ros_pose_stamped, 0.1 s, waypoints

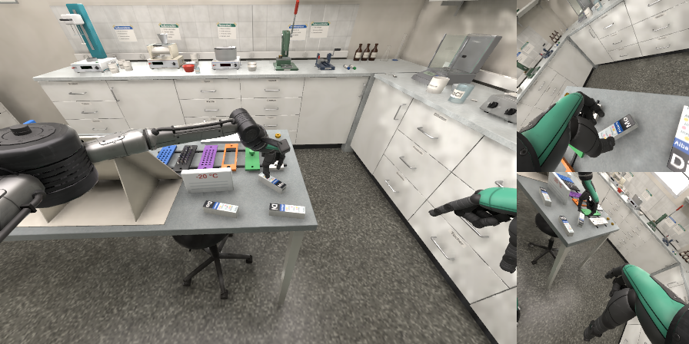R 331 -377 1023, 0 1 -100, 90 43 0, 72, tips 15 -12 123, 15 105 124, 6 44 74, -10 40 67, -21 39 60. L 590 -19 949, 0 0 -100, -79 62 0, 27, tips 15 -18 124, 15 -76 125, 6 -43 75, -10 -40 66, -22 -39 59. Base. Head 3 36. Camera 126 4 1343, 75 4 -66, 5 -100 0
right_pose: {position: {x: 0.3309, y: -0.3774, z: 1.0227}, orientation: {x: -0.536, y: -0.844, z: -0.003, w: 0.002}}
right_gripper: {position: 0.0720}
right_thumb: {thumb_x: 0.0151, thumb_y: -0.0123, thumb_z: 0.1230}
right_index: {index_x: 0.0150, index_y: 0.1054, index_z: 0.1237}
right_middle: {middle_x: 0.0060, middle_y: 0.0440, middle_z: 0.0743}
right_ring: {ring_x: -0.0097, ring_y: 0.0404, ring_z: 0.0665}
right_little: {little_x: -0.0214, little_y: 0.0387, little_z: 0.0595}
left_pose: {position: {x: 0.5896, y: -0.0192, z: 0.9492}, orientation: {x: 0.436, y: -0.900, z: 0.001, w: 0.003}}
left_gripper: {position: 0.0267}
left_thumb: {thumb_x: 0.0150, thumb_y: -0.0177, thumb_z: 0.1242}
left_index: {index_x: 0.0148, index_y: -0.0755, index_z: 0.1251}
left_middle: {middle_x: 0.0061, middle_y: -0.0434, middle_z: 0.0745}
left_ring: {ring_x: -0.0098, ring_y: -0.0401, ring_z: 0.0658}
left_little: {little_x: -0.0216, little_y: -0.0390, little_z: 0.0595}
base: {forward: 0.0000, left: 0.0000, turn_left: 0.000}
head: {pan: 0.051, tilt: 0.627}

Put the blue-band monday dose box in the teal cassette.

right_pose: {position: {x: 0.3306, y: -0.3772, z: 1.0226}, orientation: {x: -0.542, y: -0.841, z: -0.002, w: 0.003}}
right_gripper: {position: 0.0730}
right_thumb: {thumb_x: 0.0149, thumb_y: -0.0120, thumb_z: 0.1231}
right_index: {index_x: 0.0149, index_y: 0.1057, index_z: 0.1242}
right_middle: {middle_x: 0.0060, middle_y: 0.0439, middle_z: 0.0742}
right_ring: {ring_x: -0.0098, ring_y: 0.0398, ring_z: 0.0656}
right_little: {little_x: -0.0203, little_y: 0.0381, little_z: 0.0603}
left_pose: {position: {x: 0.5899, y: -0.0176, z: 0.9279}, orientation: {x: 0.437, y: -0.900, z: 0.001, w: 0.002}}
left_gripper: {position: 0.0257}
left_thumb: {thumb_x: 0.0144, thumb_y: -0.0187, thumb_z: 0.1243}
left_index: {index_x: 0.0146, index_y: -0.0757, index_z: 0.1251}
left_middle: {middle_x: 0.0061, middle_y: -0.0432, middle_z: 0.0749}
left_ring: {ring_x: -0.0098, ring_y: -0.0402, ring_z: 0.0658}
left_little: {little_x: -0.0214, little_y: -0.0390, little_z: 0.0595}
base: {forward: 0.0001, left: -0.0007, turn_left: 0.000}
head: {pan: 0.047, tilt: 0.626}
